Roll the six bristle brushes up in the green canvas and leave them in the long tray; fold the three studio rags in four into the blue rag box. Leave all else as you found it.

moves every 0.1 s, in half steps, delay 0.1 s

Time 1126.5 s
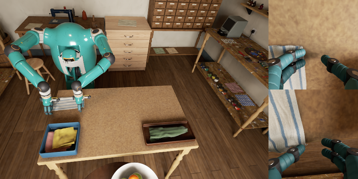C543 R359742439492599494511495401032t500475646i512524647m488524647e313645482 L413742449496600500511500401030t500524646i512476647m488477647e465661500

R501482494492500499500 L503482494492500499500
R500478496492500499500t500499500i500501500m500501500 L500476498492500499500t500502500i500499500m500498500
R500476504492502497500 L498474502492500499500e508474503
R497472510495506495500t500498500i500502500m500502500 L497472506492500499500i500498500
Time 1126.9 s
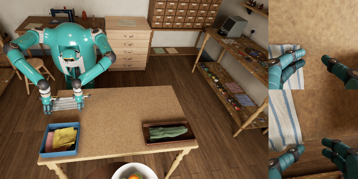C543 R359738438493599488511489401033t500474646i512524647m488525647e312641482 L413739447497600494511494401032t500525646i512476647m488476647e467658501

R496468518495510495500 L494468513492500499500t500501500
R495466524495514493500e480458512 L490466519490500499500t500501500m500498500
R495462526495516491500 L489462521490500499500t500501500
R494464530495518489500t500499500i500501500m500501500 L489462523492500499500t500502500i500498500
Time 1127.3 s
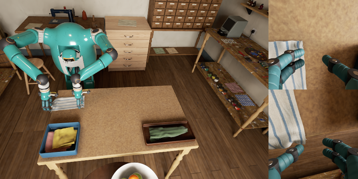C543 R359730441496598483502483401037t500473646i512526647m488526647e306631485 L412731450498599486511486402035t500527646i512474647m488474647e470650503

R494468530495518489500 L489466521492500499500
R495470528497516492500t500499500i500502500m500501500 L490470519492500499500t500502500m500499500
R495474522499512494500 L492474515494500499500
R496482516499510494500 L494482513i500499499
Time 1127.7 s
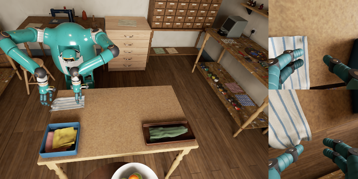C543 R358724447501598480490480402038t500472646i512527647m488527647e301626488 L410724454498598480511481403039t500528646i512473647m488473647e472647504

R499490508 L497490508498500500500
L500496502
hold
hold
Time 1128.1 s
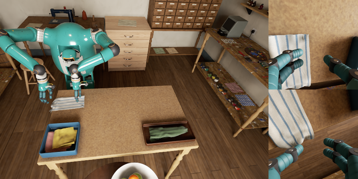C543 R357721449502598480485480403040t500471646i512528647m488527647e299624489 L409722456499598479511479403040t500529646i512472646m488473647e473645504

hold
B500499501
B500498502
B499496504
B499495506
